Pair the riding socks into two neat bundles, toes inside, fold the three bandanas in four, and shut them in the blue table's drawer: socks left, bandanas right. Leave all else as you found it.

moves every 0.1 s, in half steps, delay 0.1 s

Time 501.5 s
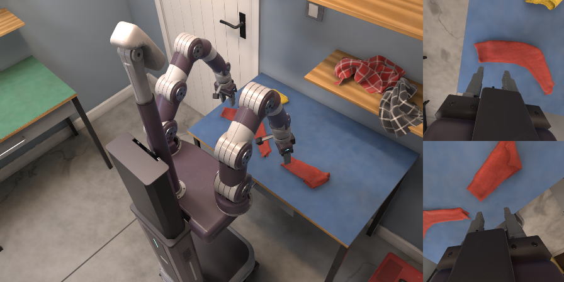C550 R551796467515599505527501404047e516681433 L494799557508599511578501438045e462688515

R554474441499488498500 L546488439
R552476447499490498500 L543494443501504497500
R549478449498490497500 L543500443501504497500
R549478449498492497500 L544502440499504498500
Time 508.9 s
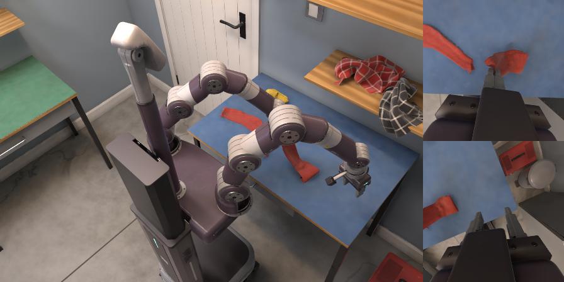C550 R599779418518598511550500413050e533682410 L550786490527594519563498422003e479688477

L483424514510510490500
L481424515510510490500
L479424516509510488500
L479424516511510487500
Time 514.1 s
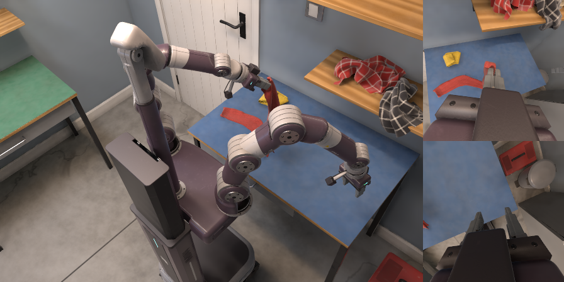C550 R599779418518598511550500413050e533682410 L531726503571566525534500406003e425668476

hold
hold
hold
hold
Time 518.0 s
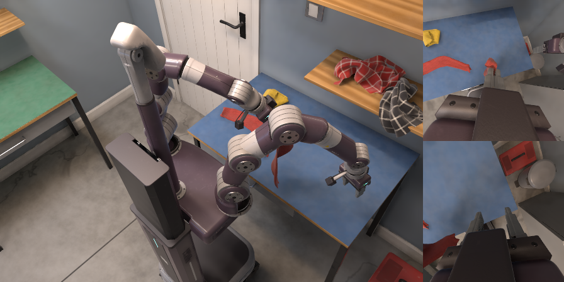C550 R599779418518598511550500413050e533682410 L538733459555581521534501406003e443670470

L503556494494500510500
L506570506496502509500
L510570513496500509500
L512564516496498509500
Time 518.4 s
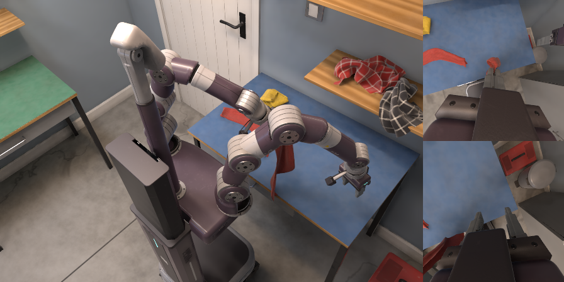C550 R599779418518598511550500413050e533682410 L539746458549585518534500406003e451673468

L518556524497498506500
L526550533499498505500
L533546541499496503500
L538544545499496503500
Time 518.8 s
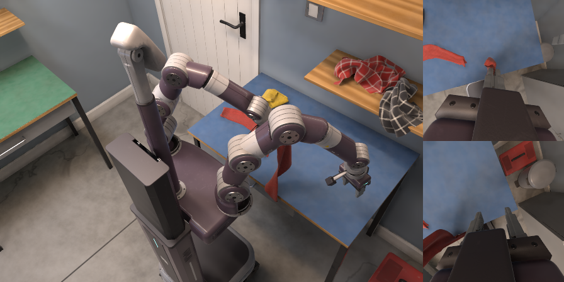C550 R599779418518598511550500413050e533682410 L545758464543589517536500407003e461677468

L539540547499496503500
L539536547499496503500
L536534546499496503500
L536532546500496500500
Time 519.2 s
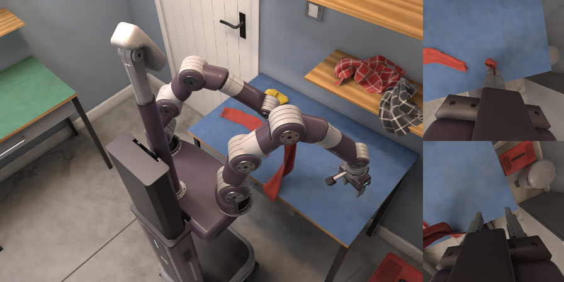C550 R599779418518598511550500413050e533682410 L553768474539590517539500408003e471683471

L537530548500496500500
L536530551500496500500
L535528554500496500500
L535526554500494500500
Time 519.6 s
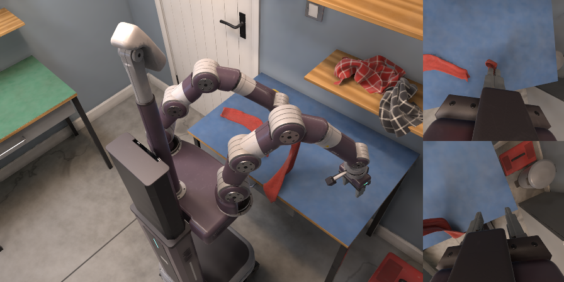C550 R599779418518598511550500413050e533682410 L562775484538591518542500409003e480689475

L535526554501494497500
L535526553501496497500
L534524554502496499500
L532522555502494499500
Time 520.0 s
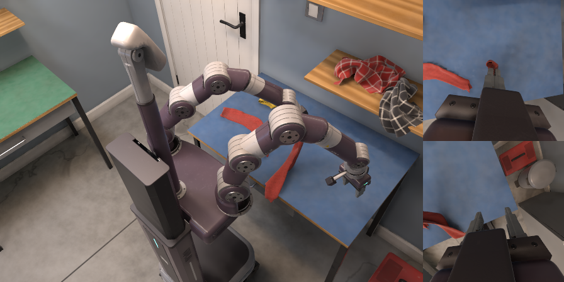C550 R599779418518598511550500413050e533682410 L570782496537591519546500411003e488698481

L528520553501494497500
L523518549501496497500
L516512537502498499500
L509506525502498499500
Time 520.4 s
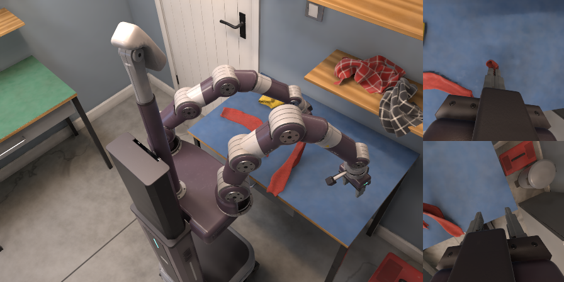C550 R599779418518598511550500413050e533682410 L576787507536591520549500413003e493705486

L503502512
L500498504
hold
hold
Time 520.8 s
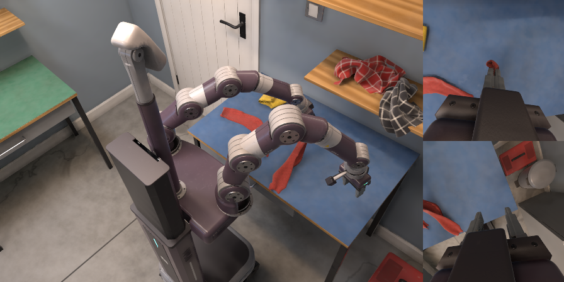C550 R599779418518598511550500413050e533682410 L577787510536591521550500413003e494706486

hold
hold
R485502511498506501500 L490498510
R471506521498512504500 L485498522498498501500
R459510533498516504500 L480500534
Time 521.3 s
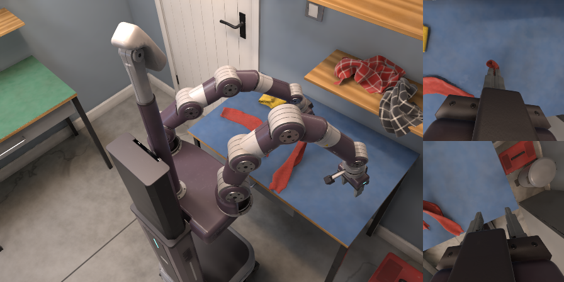C550 R597780420518598509546500411050e531681411 L576788512536591521550500413003e493705488

R450516538499518505500 L477500543498500501500
R447520540497520506500 L475500544499500503500
R447520540497522506500 L475502544
R447520540500522507500 L475504544499500503500
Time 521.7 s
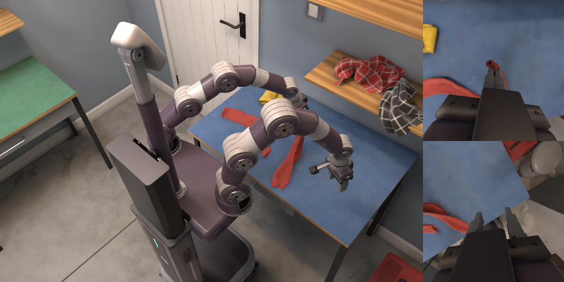C550 R586785429515599504532499405050e528680416 L571788521534592520550500413003e491704493

R448522542500522507500 L476504546498500504500
R448522542500520507500 L476504546
R448524542500520507500 L476506546
R447524540501520506500 L477508543500502500500
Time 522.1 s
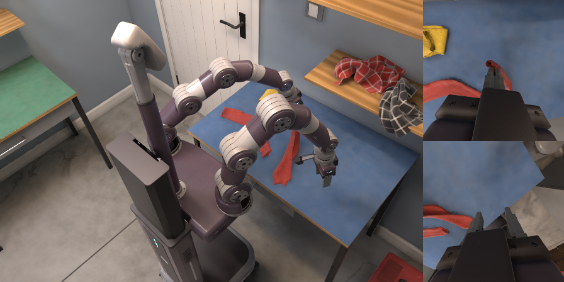C550 R577789437511599502518500402050e526680420 L567789530533593519550500413003e490704497

R449524541502518503500 L478508545500504500500
R449526541502516503500 L478510545500504500500
R449528541503516505500 L478512545500504500500
R449528541503518505500 L478514545502506499500
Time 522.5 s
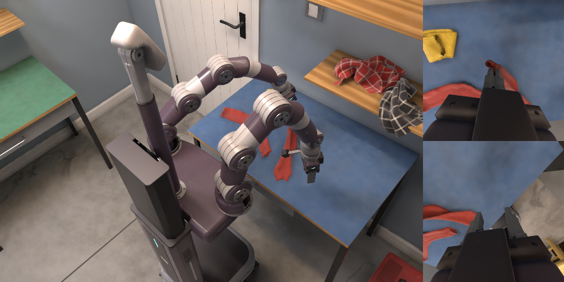C550 R564796447508600501503501400050e525682426 L561792541533593517547499412003e488705504

R451528540503518505500 L479514544502506499500
R455528535505516504500 L480514541500504500500
R460526530505514504500 L481514536500504500500
R470520524502510503500 L485510527
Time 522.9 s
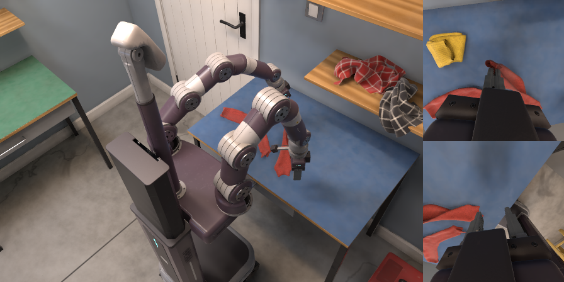C550 R555803454505600502491502400050e525685432 L557796550534593516543499410003e486708510

R479512516501506502500 L491506517
R488504507 L495502507
hold
hold
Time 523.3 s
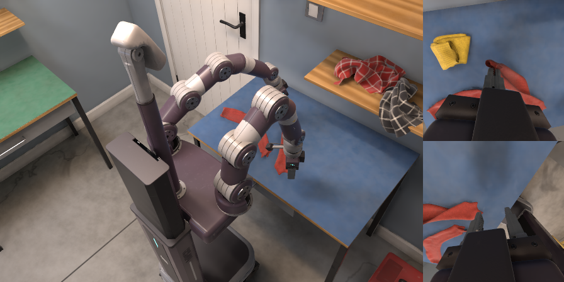C550 R552805457504600502488502401050e525685434 L556797553534593516543500410003e486708511

R500500500
L497498499500502500500
hold
hold
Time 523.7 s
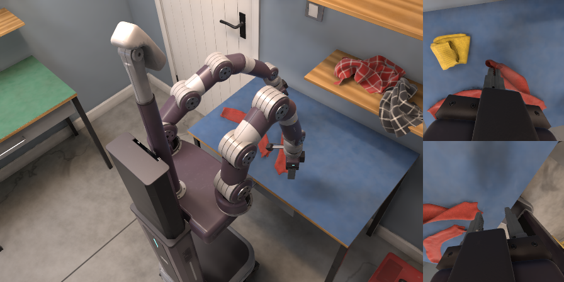C550 R552805457504600502488503401050e525686434 L556797553534593516543500410003e486708511

hold
R500498500
hold
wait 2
R494506517502496499500
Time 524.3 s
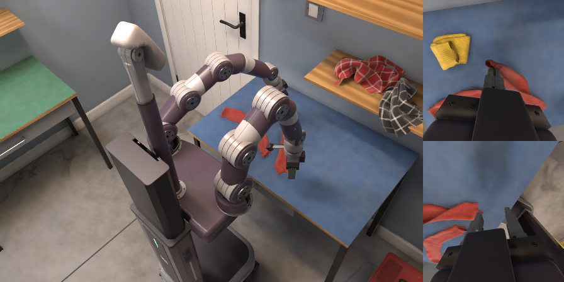C550 R553805457504600502488503401050e525686434 L556797553534593516543500409003e486708512

R492518539502492499503
R490530554503486498500 L498498501
R486540561504482500493
R486548552506482499500
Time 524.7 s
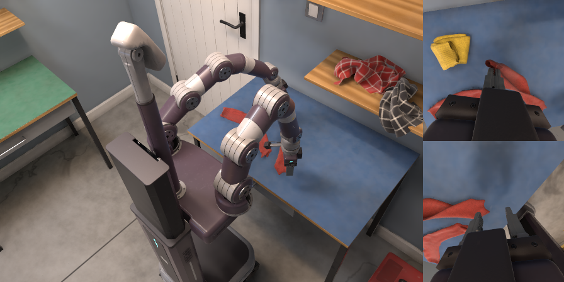C550 R551811468504600504497504400046e527691443 L556797553534593516543500409003e486708512

R486552540506482499500
R487552526503486498500
R489550513
R492540507502498499500
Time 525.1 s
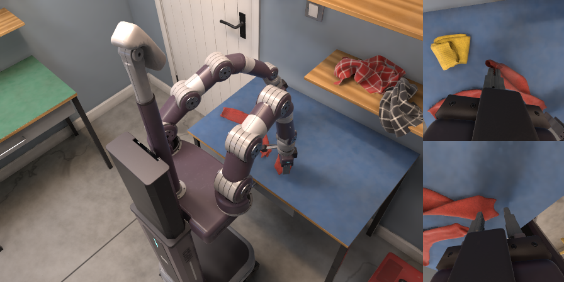C550 R549823474505600507507506400046e530700451 L556797553534593516543500409003e486708512

R495528503
R497514499
hold
hold
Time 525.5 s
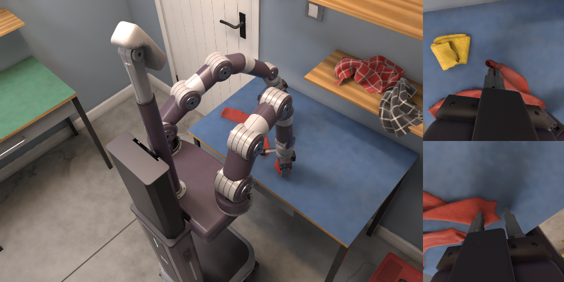C550 R548827474505600507507507400046e531703453 L556797553534593516543500409003e486708512

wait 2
R498500501
R498502501
hold
R499502498
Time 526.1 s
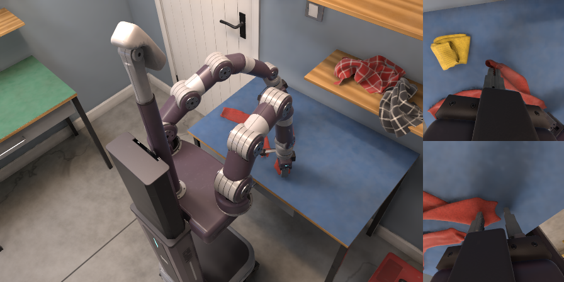C550 R548827474505600507507507400046e531704453 L556797553534593516543500409003e486708512

R499502498
R500502500
R500502500
R497502499
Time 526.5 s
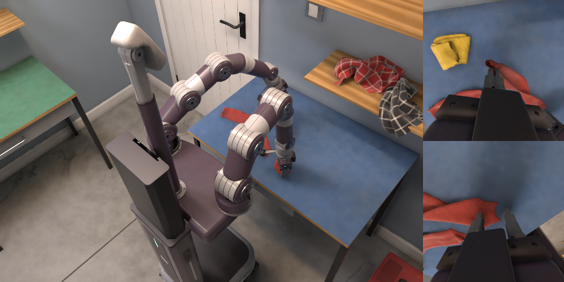C550 R548828474505600507507507400046e532705453 L556797553534593516543500409003e486708512

R497502499
R498502501502500499492
R499502503
R499500505500500500493
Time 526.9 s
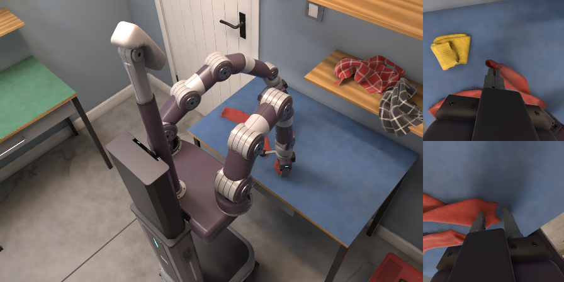C550 R548829475505600508507507401038e532705453 L556797553534593516543500409003e486708512

R498502508
R498500508500500500490
R498502508500500500490
R499502510500500500490
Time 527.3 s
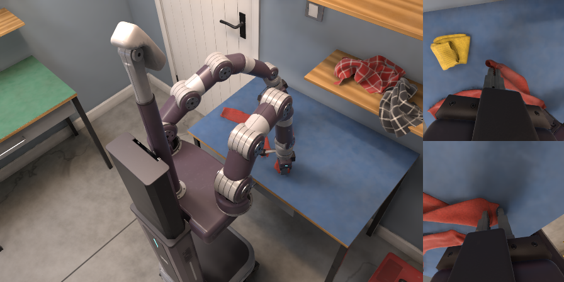C550 R548829476505600507507507401022e532706455 L556797553534593516543500409003e486708512

R497500511502500499490
R496500509502500499497
R498502508
R497502506500500500495
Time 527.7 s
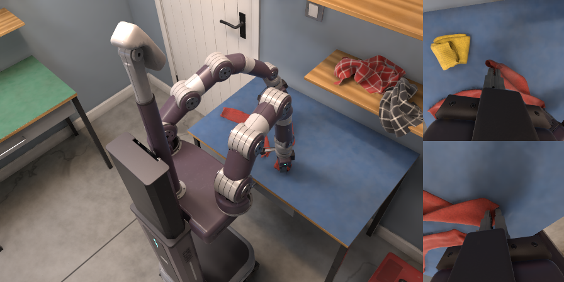C550 R548829478505600508507507401007e531706455 L556797553534593516543500409003e486708512

R498502508
R498502508
hold
hold
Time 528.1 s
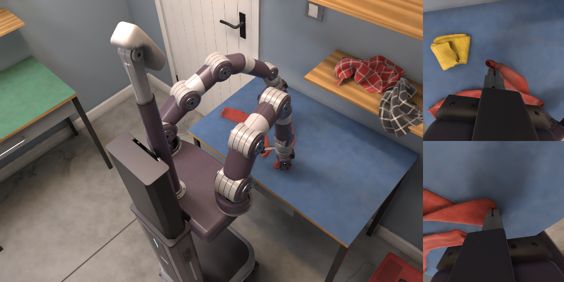C550 R548829479505600508507507401003e531706456 L556797553534593516543500409003e486708512

hold
R499484503499498498500 L492498507
R499462505498496497500 L483498514499498503500
R498444508494492494500 L473498520
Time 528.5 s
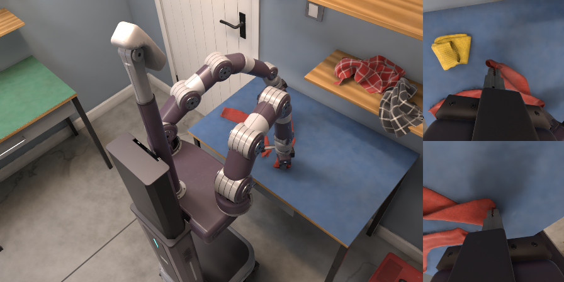C550 R548825480506600507509507401003e529703455 L555797554533593516543500410003e485708512

R501434509492490493500 L465496527499496503500
R503438512493490495500 L462496531499496503500
R504448516494488494500 L461498532499496505500
R507458521497486495500 L457500534499492505500
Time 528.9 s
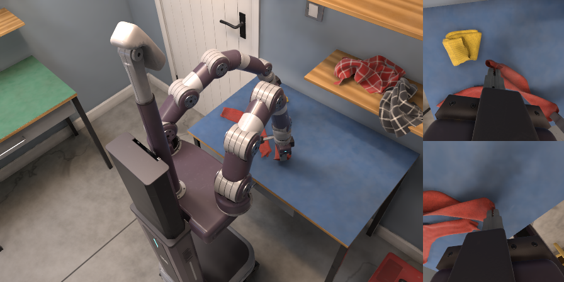C550 R549813483510599503517501402003e523695452 L547797561531594515545500411003e482707516

R508466526499486494500 L451500535498488504500
R509468527501484495500 L446502535498488504500
R511470531501484495500 L442502536499488505500
R513474534501484495500 L440502537499488505500
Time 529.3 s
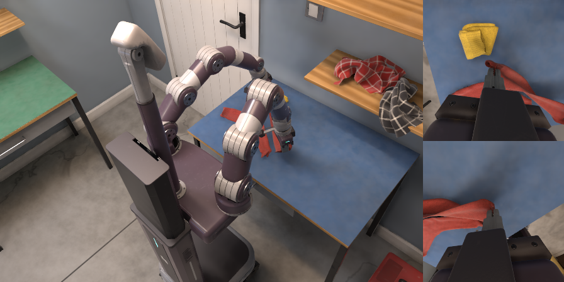C550 R551806489514599505529500404003e521692452 L536798569527595516553499415003e477705520

R514476536503484494500 L439504538499488505500
R516480539503484494500 L438506536498486504500
R517484541501484495500 L439504535498486504500
R516490544503484494500 L440504537499488505500
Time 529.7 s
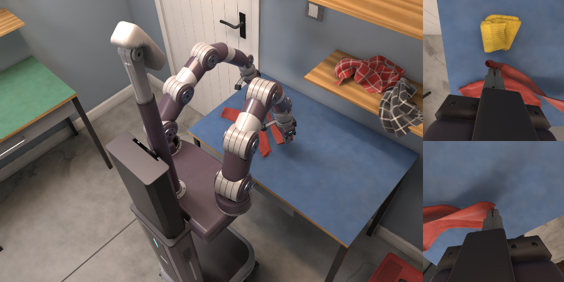C550 R554802498517598507540500408003e521693454 L523799577522596516561499421003e472704524

R515494547503482494500 L440504537499488505500
R514498552503482494500 L442506536498488504500
R512500558506482494500 L446506534496490505500
R512502558506482494500 L449508532496492505500
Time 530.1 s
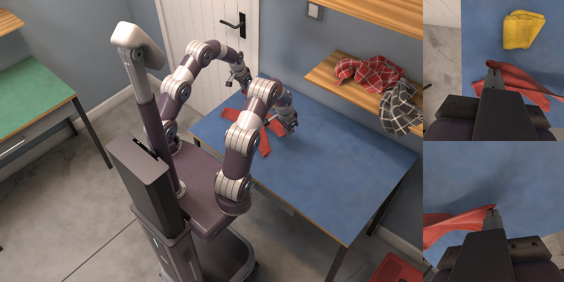C550 R557801508520597511550500414003e521696457 L511800584519597516567499425003e468704528

R510504554504484495500 L454506529499492505500
R508504542504488495500 L465504520500494504500
R504502528502492496500 L477502513499496503500
R503500512 L489500504
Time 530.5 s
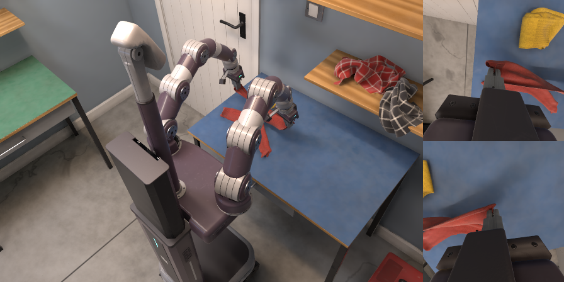C550 R559802520522596516560500420003e522701463 L502802590515598514570500429003e464706532

L496498500
R501498497502500499500
hold
hold
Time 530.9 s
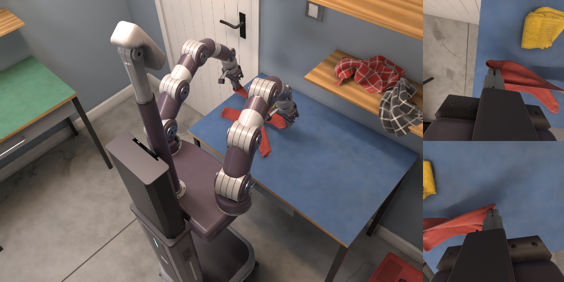C550 R559802521522596517560500420003e522701464 L502802590515598514570500429003e463706533

hold
hold
R500498496
R501498495 L501496497
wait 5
R495496496499492498500
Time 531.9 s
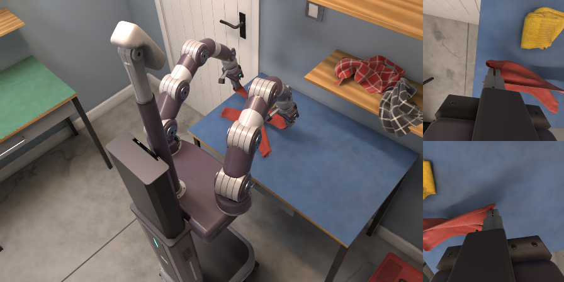C550 R559802520522596517560500420003e522701463 L502802590515598514570500429003e464706533

R493494495496482498500
R491494496495474499500
R489494497494468497500
R488494495494464497500
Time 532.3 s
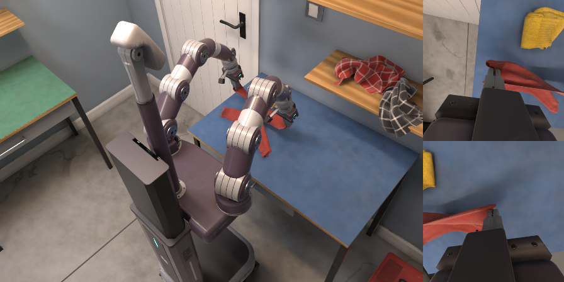C550 R558801520521596517571497430003e522700463 L502802590515598514570500429003e464706533

R486492496494464497500
R488492495493464495500
R489494497493464495500
R491494496494464497500
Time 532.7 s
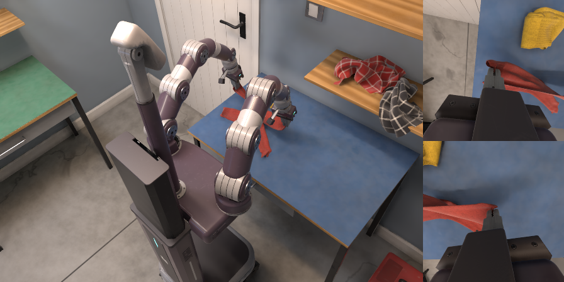C550 R555800519520596518587491452003e521699462 L502802590515598514570500429003e464706533

R491494496492466498500
R491494496494466497500
R493496495493464495500
R493496495493464495500
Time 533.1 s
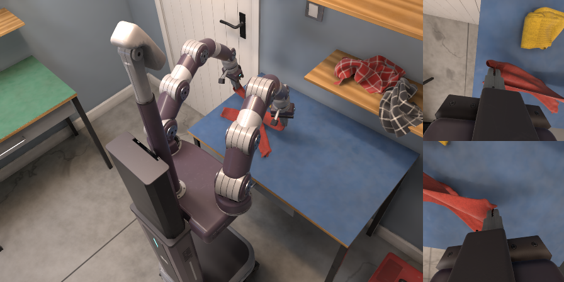C550 R553799519518597517596487477003e520698462 L502802590515598514570500429003e464706533

R494496497493464495500
R495496496494466494500
R495496496494466494500
R495496496493464495500
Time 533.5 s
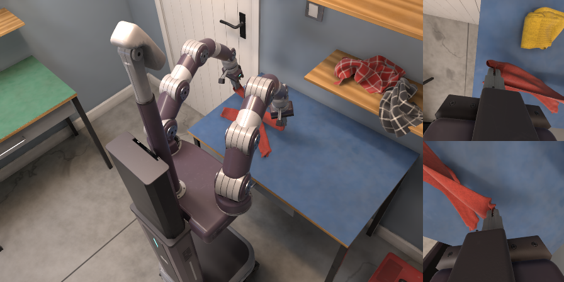C550 R552799519517597517598482504003e519697461 L502802590515598514570500429003e464706533

R495496496493464495500
R495496496494466494500
R495496496494466494500
R495496496493464495500
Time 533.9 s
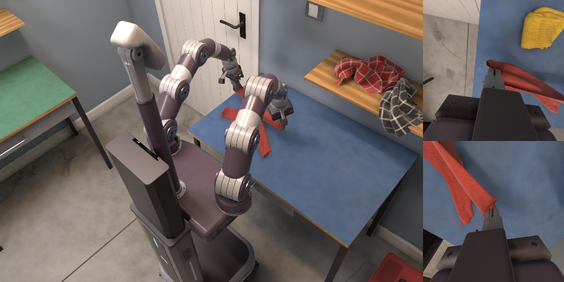C550 R551798518517597516593479531003e519697461 L502802590515598514570500429003e464706533

R498496497493464495500
R498498497494466494500
R498498497494466494500
R499498498494464494500
